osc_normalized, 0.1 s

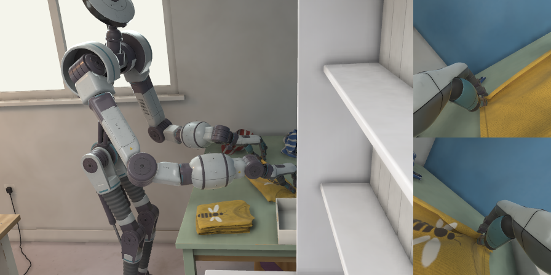R 862 -88 812, 40 21 -89, 78 43 45, 0, tips 20 46 154, 30 64 155, 5 65 155. L 673 221 813, 40 21 -89, -81 -38 -45, 0, tips 22 -48 154, 31 -65 156, 6 -63 153. Base. Camera 970 -1756 1685, -26 90 -35, 96 26 -7

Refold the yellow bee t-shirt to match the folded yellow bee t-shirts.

[0.000, 0.002, -0.001, 0.000, 0.000, 0.000, 1.00, 0.000, 0.000, 0.000, 0.000, 0.000, 0.000, 0.000, 0.000, 0.000, 0.003, 0.002, 0.000, -0.001, -0.004, 0.006, 1.00, 0.000, 0.000, 0.000, 0.000, 0.000, 0.000, 0.000, 0.000, 0.000, 0.000, 0.000, 0.000]
